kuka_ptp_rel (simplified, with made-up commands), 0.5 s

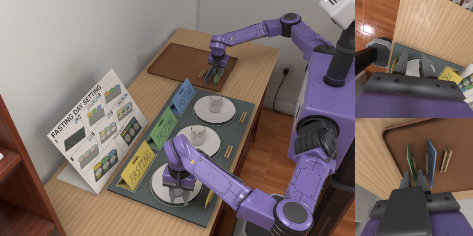R joints 92 63 75 94 45 103 94, 519 -403 50, -2 -26 -96, 100 -6 0, 22. L joints 132 85 53 110 -48 -121 -19, 426 448 164, -4 10 -99, 99 11 -3, 32. Torso joints 716. Base. Camera 228 1014 1094, 25 -68 -69, -94 -34 0

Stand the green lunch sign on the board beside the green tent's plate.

R: PTP_REL {A1 0.12, A2 -0.01, A3 -0.03, A4 -0.06, A5 0.03, A6 0.16, A7 -0.12}
R: GRIP(0.1)
